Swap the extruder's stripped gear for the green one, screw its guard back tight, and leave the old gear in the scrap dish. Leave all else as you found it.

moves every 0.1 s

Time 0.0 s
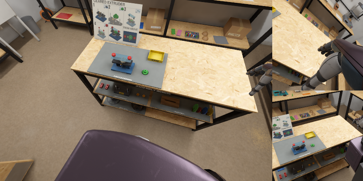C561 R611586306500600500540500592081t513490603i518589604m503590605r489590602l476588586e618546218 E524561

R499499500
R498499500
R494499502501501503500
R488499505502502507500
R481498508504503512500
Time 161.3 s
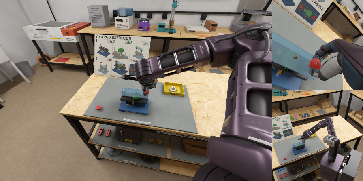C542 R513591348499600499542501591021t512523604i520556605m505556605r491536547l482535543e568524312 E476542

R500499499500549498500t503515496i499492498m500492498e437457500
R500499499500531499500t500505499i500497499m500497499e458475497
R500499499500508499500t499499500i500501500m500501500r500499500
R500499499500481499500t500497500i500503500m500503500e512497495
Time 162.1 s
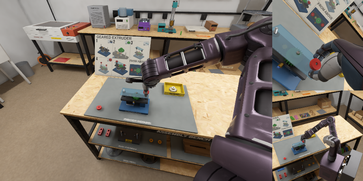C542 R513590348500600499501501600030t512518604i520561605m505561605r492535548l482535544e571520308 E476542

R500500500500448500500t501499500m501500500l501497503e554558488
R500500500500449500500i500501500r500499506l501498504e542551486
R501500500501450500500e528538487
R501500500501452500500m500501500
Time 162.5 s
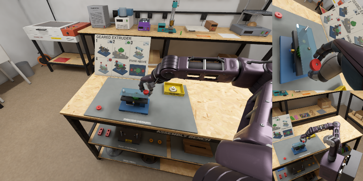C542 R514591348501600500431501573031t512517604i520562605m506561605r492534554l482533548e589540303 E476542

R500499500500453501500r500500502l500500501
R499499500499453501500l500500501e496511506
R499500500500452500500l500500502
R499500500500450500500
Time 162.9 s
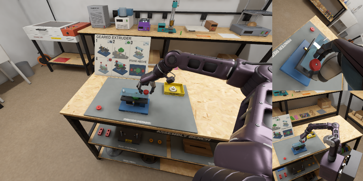C542 R514590348501600500400501510032t513517604i520562605m505562605r492533555l482533549e588544305 E476542

R499499500500450500500e475500521
R499500499500456501500
R499500499500466501500
R499500499500472500500e479496513
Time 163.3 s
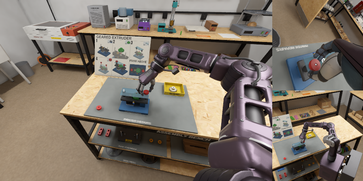C542 R514591348499600500412499452032t513517604i520562605m505562605r492533555l482533550e578545313 E476542

R499500499500474499500t500503500i500497500m500497500e476482511
R499499499500483499500t500504500i500495500m500495500e483482506
R500498499501493499500t500504500
Rt500499500i500498500m500498500
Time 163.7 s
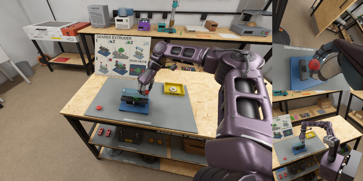C542 R514590348500600500425500434025t513519604i520557605m505557605r492533555l482533550e572540316 E476542

R500500499500500500500t500505499i499499499m500499499
Rt501515496i499494498m500494497r500501498l500500498
Rt502525492i498489497m499490496r500500497l501500498
R499499499500502500500t503526491i499489497m499489496
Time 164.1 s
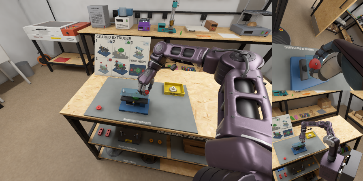C542 R514591348500600500424500434021t513522604i520556605m505556604r492534553l482533548e571540316 E476542

R499499498500518500500i499488497m499488496r500500498l501501498e513496492
R499499499501538500500t502525491m500488496r500500498
R499499498501548500500r500500498l500500498e535505478
R499499499500550500500i498488496r500500498l500500498
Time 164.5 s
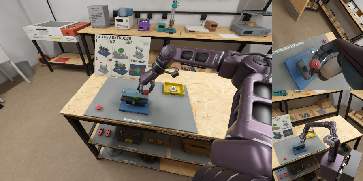C542 R514590348501600500401501486020t512522604i520555605m505556605r492534551l482533546e581540310 E476542

R499499499500550500500t503524492i498489497m500489496r500500498e527506479
R499499499500547500500t503522492i498490497m500490496r500500498l500500498
R499500499500546501500t503521493i498491497r500501498l500501498
R499500499500545501500t503519494i498492498m500491497e507505494
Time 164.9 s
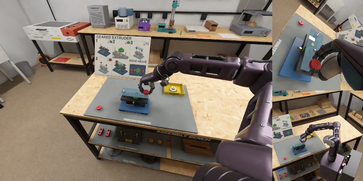C542 R514590348500600500415500553021t511522604i520555605m505556605r492534548l482534544e590540303 E476542

R499500499500546500500t503517495m500492497
R500500500500549500500t504517495i499493498r500501499l500501499
R499500499500552500500t504516495
R499500499500552499500m499491497
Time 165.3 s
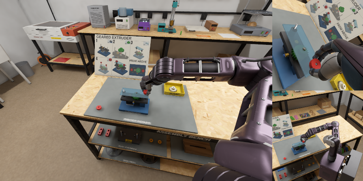C542 R513590348499600500473500596021t512523604i520556605m506557605r492535547l482535543e587539305 E476542

R499500499499551499500e462473521
R498500499499552499500t503519494i498490497m499489496r499501499e450453517
R499500499500552499500t504521493i498489497e439443509
R500499499500552498500t504522492i498488496m500488495e434448503
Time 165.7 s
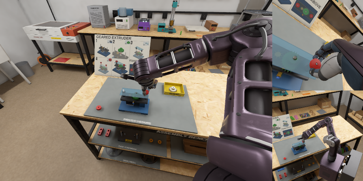C542 R513590348499600500547501588021t512523604i520556605m505557605r491536547l482535543e566522312 E476542

R501499499500544498500t503514496i499493498m500492497e444465500
R500499499500525499500t500502500i500499500m500499500e466481498
R500499498499501499500t499498500i500502500m500502500
R501499499499474499500t500496500i500504500m500504500r501500500e518498493
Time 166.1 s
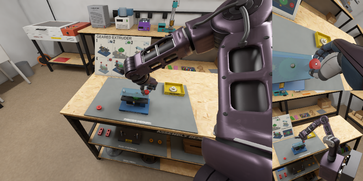C542 R514590348500600500565501576025t512521604i520558605m505558605r491536547l482535543e553512311 E476542

R500500499500456499500m500504500
R500500498500449500500t500498500m500502500e557525492
R499499498500448500500t500498500r500499501l500500501e566546493
R500500499500448500500i500501500r500497503l500499501e563557490
